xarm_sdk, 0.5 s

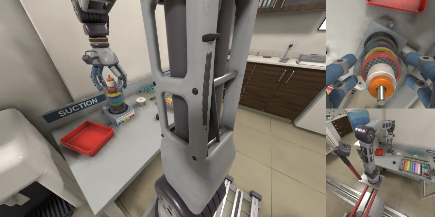R 749 -93 170, 0 0 -100, 87 49 0, 70, tips 18 -42 147, 18 44 146, -18 44 146, -18 -44 146. Base. Camera 304 120 358, 51 -65 -57, -79 -61 0
arm.set_servo_cartesian([749.4, -92.7, 169.9, 179.9, 0.3, 119.1])
arm.set_gripper_position(471)
arm.move_thumb(18.4, -42.2, 146.8)
arm.move_index(18.4, 43.6, 146.3)
arm.move_middle(-18.4, 43.7, 146.3)
arm.move_ring(-18.4, -44.4, 146.5)
base.move(0.0, 0.0, 0.0)

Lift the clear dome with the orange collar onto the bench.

arm.set_servo_cartesian([749.7, -92.6, 183.7, 179.8, 0.4, 119.2])
arm.set_gripper_position(301)
arm.move_thumb(18.5, 4.3, 129.3)
arm.move_index(18.4, -19.2, 116.7)
arm.move_middle(-18.4, -19.7, 116.7)
arm.move_ring(-18.4, 19.3, 116.5)
